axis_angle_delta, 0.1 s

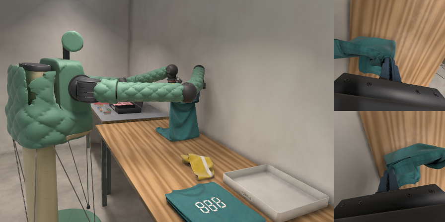R 905 -359 314, -7 -6 -100, -94 33 5, 4. L 707 -292 313, 2 -9 -100, -94 33 -5, 3. Base. Camera -594 -1510 644, 70 68 -23, 71 -71 5

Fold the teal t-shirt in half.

right position: 0.1 0.3 -0.3; rotation: -0.98 0.19 0.00 0.6; gripper: 0.0
left position: 0.1 0.3 -0.4; rotation: -0.98 0.19 0.00 0.6; gripper: 0.0
base: 0.0 0.0 0.0
